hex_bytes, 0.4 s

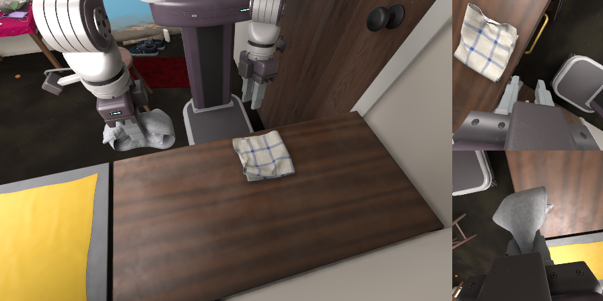R -186 374 274, 0 100 1, 26 1 -97, 21. L 79 440 425, -5 96 -27, -54 20 82, 32. Base. Camera 643, 1 86 51, 100 -2 0

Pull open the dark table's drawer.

800800800800800800D1A93394996897A9C5AF1A8B800800800
